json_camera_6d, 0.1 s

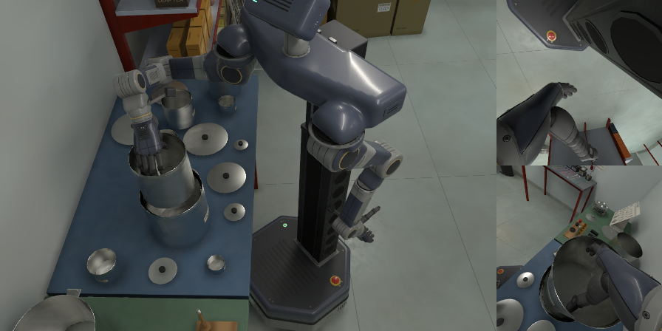R -237 -17 1218, 27 54 80, 8 81 -57, 96, tips 10 -3 123, 21 130 106, 4 130 109, -14 132 104, -30 124 85. L 480 209 1613, 81 -35 47, 9 -72 -69, 96, tips 15 21 118, 21 -115 119, 4 -115 120, -13 -116 117, -28 -113 96. Base. Camera 2051, -7 -64 -77
{"right": {"position": [-0.237, -0.017, 1.218], "rotation": [0.960, -0.222, -0.174, 0.084, 0.815, -0.573], "gripper": 0.096, "thumb": [0.010, -0.003, 0.123], "index": [0.021, 0.130, 0.106], "middle": [0.004, 0.130, 0.109], "ring": [-0.014, 0.132, 0.104], "little": [-0.030, 0.124, 0.085]}, "left": {"position": [0.480, 0.209, 1.613], "rotation": [-0.578, -0.602, 0.551, 0.087, -0.716, -0.692], "gripper": 0.096, "thumb": [0.015, 0.021, 0.118], "index": [0.021, -0.115, 0.119], "middle": [0.004, -0.115, 0.120], "ring": [-0.013, -0.116, 0.117], "little": [-0.028, -0.113, 0.096]}, "base": [0.000, 0.000, 0.000]}

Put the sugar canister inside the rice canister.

{"right": {"position": [-0.234, -0.015, 1.216], "rotation": [0.960, -0.225, -0.166, 0.090, 0.810, -0.580], "gripper": 0.096, "thumb": [0.025, -0.057, 0.079], "index": [0.027, 0.139, 0.100], "middle": [0.004, 0.152, 0.089], "ring": [-0.013, 0.133, 0.103], "little": [-0.037, 0.135, 0.064]}, "left": {"position": [0.480, 0.209, 1.613], "rotation": [-0.578, -0.603, 0.550, 0.088, -0.716, -0.692], "gripper": 0.096, "thumb": [0.015, 0.021, 0.118], "index": [0.021, -0.115, 0.119], "middle": [0.004, -0.116, 0.121], "ring": [-0.013, -0.115, 0.116], "little": [-0.028, -0.113, 0.096]}, "base": [0.000, 0.000, 0.000]}
